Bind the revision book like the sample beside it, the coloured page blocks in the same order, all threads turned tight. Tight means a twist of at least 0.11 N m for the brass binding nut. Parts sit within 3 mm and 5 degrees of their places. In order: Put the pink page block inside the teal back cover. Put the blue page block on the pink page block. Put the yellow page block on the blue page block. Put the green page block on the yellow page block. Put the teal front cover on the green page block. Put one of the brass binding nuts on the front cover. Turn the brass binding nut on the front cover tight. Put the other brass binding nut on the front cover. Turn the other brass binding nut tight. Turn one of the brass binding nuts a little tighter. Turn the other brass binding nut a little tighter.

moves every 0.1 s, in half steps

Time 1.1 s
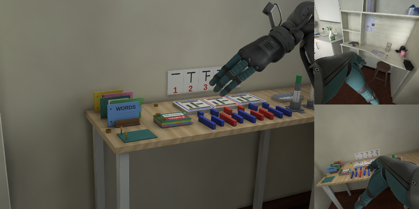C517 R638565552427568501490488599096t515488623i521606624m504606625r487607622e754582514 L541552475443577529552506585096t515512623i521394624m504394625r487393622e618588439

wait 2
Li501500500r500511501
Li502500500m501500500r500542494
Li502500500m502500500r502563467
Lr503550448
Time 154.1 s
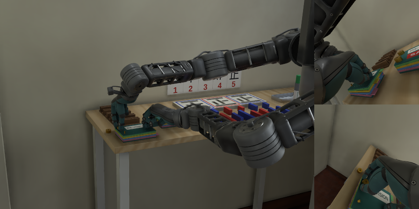C517 R470623584500600500458500591016t517530624i524560625m506563625r490542558e554574616 L494623586442574535563567462000t516452622i525450626m507449626r490459562e564590474

R502502501500484500500t499496500i500510500m500506500r500499505
R502502501500458500500t499499500i500509500m500505500r500499505e502504553
R502500501500430500500t498500500i500502500r500500504
R504500501500412500500i500498500m500499500r500500503
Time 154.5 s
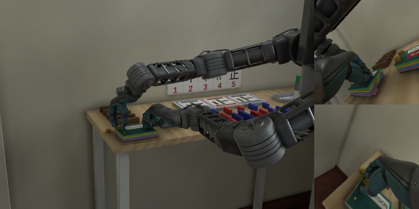C517 R470623584500600500432500573031t516525624i524571625m506571625r490540564e555576628 L494623586442574535563568462000t516452622i525450626m507449626r490459562e564590474

R503502499500406500500t499500500e522504595
R503500499500404500500i500498500m500498500
R502500501499404502500
R502502501497404501500m500499500
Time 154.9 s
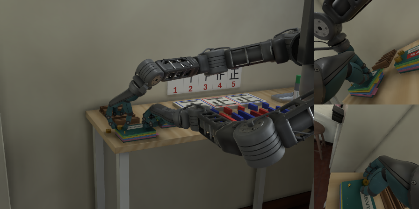C517 R470623584500600501401500511028t515526624i524568625m506569625r490541566e560576646 L494623586442574535563568462000t516452622i525450626m507449626r490459562e564590474

R500502500497412501500e517492545
R500502500499444502500
hold
hold
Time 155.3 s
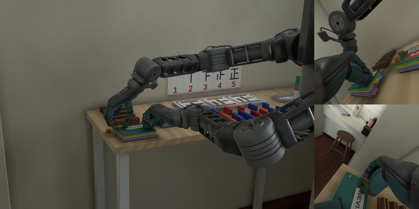C517 R470623584499600501405500469027t515526624i524568625m506568625r490541566e562575652 L494623586442574535563567462000t516452622i525450626m507449626r490459562e564590474

hold
R502502501498504499500t500504500i500495500m500495500
R502504501498506499500
R502504501500506500500t500504500i500495500m500495500
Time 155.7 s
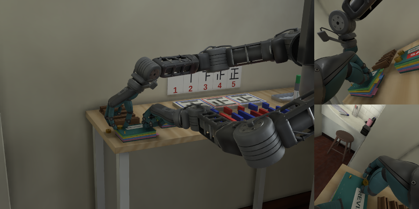C517 R470623584500600500404500471023t515527624i524564625m506564625r490541566e562575652 L494623586442574535563568462000t515452622i525450626m507449626r490459562e564590474

R503504499500506500500t500505500i500495500m500495500
R501504498500508500500t500505500
R501504498500508500500t500506500m500498500
R503504499500506500500t500504499m500498499
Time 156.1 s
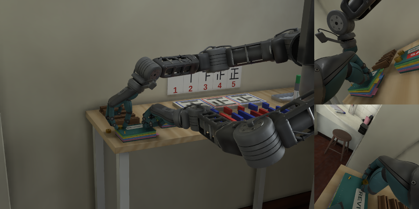C517 R470623584500600500403500476016t515530625i524560625m506561626r490541566e562576651 L494623586442574535563568462000t516452622i525450626m507449626r490459562e564590474

R503504499500512500500t501511496i499496498m500495497r500500498
R503506499501542498500t502517494i499493497m499492496r500500497
R503504499501572498500t502515495r500500497
R501504496500586500500t504520493i498492497m499490496r500500497
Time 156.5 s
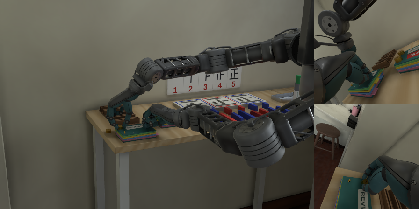C517 R470623584501600500400501505011t512533623i524558624m506560624r490541563e561576647 L494623586442574535563567462000t515452622i525450626m507449626r490459562e564590474

R501504498500590500500t506521492i498491497m500489495r500500497
R500504500500590500500t508522492i498491497m500488495r500500497
R502504501501590498500t509521493r500500497e476492410
R503504499501592498500t510520493i498493497r500501497
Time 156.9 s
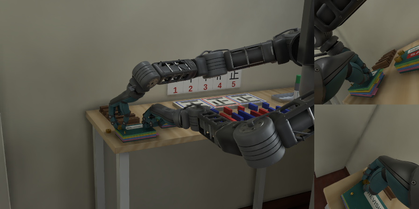C517 R470623584500600499424501565010t510533623i524556624m507560625r490541559e556576631 L494623586442574535563567462000t515452622i525450626m507449626r490459562e564590474

R504504499503586499500t511518494i498494498m499490496
R504504499502554501500t511515496i499496499m499492497r500501498
R504504499500520500500t511513496i499496499r500501498
R506506500t511509498i499498499m500494498
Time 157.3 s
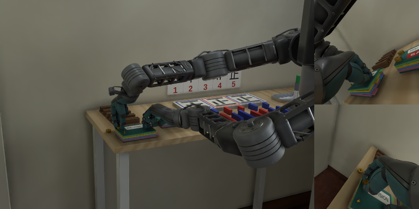C517 R470623584500600500455500590010t510533623i524557625m506560625r490542556e554574618 L494623586442574535563567462000t515452622i525450626m507449626r490459562e564590474

Rt509506499m500495499r500501499
R504506499t506505499i499498499m500496499
R504506499501504498500t495501500i500499500m500498500
R504506499501506498500t492498499i500501500m500501500r500499501
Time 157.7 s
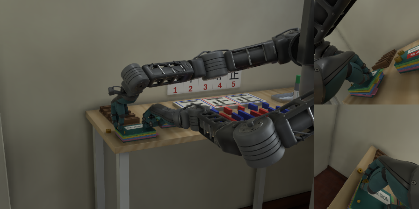C517 R470623584500600500457500590011t518533624i524557624m506561625r490543555e554574617 L494623586442574535563567462000t515452622i525450626m507449626r490459562e564590474

R504506499500506500500t493496499i500503500m500503500
R506502500t495495499i500505500m500505500
R506488500500498500500t499490500i501513500m500510500r500499504
R502472501500490500500t502492501i500513500m500511500r500499505
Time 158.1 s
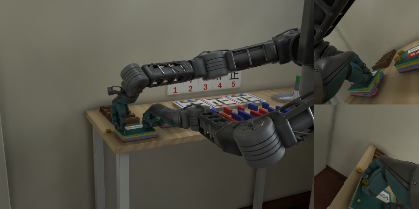C517 R470622584500600500458500591023t511527623i524564625m506566625r490542557e554574616 L494623586442574535563567462000t515451622i525450626m507449626r490459562e564590474

R494464504500478500500t503496501i500508500m500505500r500498506
R491470510500462500500i499501501m500500501r500499506e499488550
R484482518500438500500e505494577
R478490524500420500500t501501500e513502590
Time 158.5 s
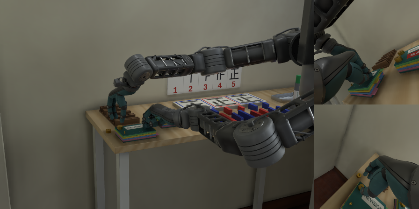C517 R468616586500600500434499575033t514523624i524571625m506571626r490540565e554572627 L494623586442574535563568462000t516451622i525450626m507449626r490459562e564590474

R474494527500412500500e517502590
R472492527499408502500e520498582
R472492527499408502500e522498570
R473494525497410501500e516498549
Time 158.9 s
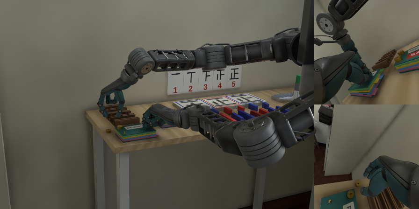C517 R462615592500600501402500517032t515524624i524571626m506571626r490540566e558572644 L494623586442574535563568462000t515452622i525450626m507449626r490459562e564590474

R477508520497426501500
R482520515499446502500
R491528508499470502500
R497526503
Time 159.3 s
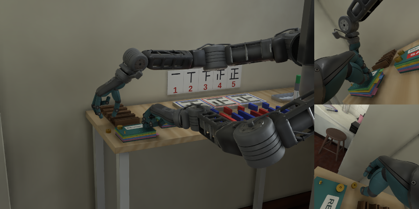C517 R458618595500600500403500476032t515524624i524571626m506571626r490540566e560573647 L494623586442574535563567462000t515452622i525450626m507449626r490459562e564590474

R502518501
hold
R503500499500500500500
hold
R503504499
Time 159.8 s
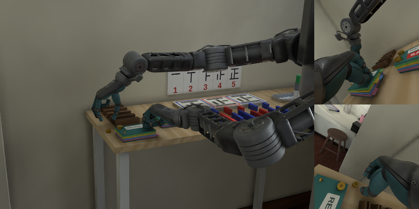C517 R458620595500600500403500475032t515524624i524571626m506571626r490540566e560574647 L494623586442574535563567462000t515452622i525450626m507449626r490459562e564590474

R506526487
R510546476
R509548478
R505536491
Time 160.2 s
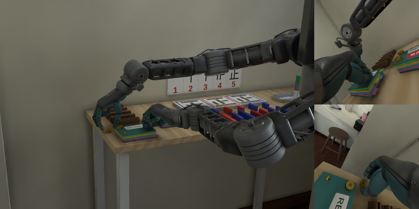C517 R459628592500600500403500475032t515524624i524571626m506571626r490540566e560577646 L494623586442574535563567462000t515451622i525450626m507449626r490459562e564590474

R501522498
R502514501
R502508501
R502504501
hold
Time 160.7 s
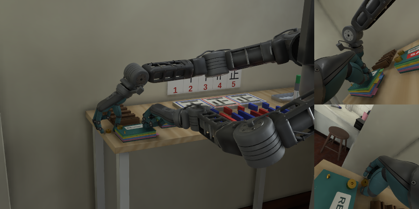C517 R459630592500600500403500475032t515523624i524571626m506571626r490540566e561579645 L494623586442574535563567462000t515452622i525450626m507449626r490459562e564590474

hold
R502504501500502500500t500510501i500489500m500494500
R502504501500506500500
Rt500505500i500493500m500494500
R503506499t500506499i500497499m500494499
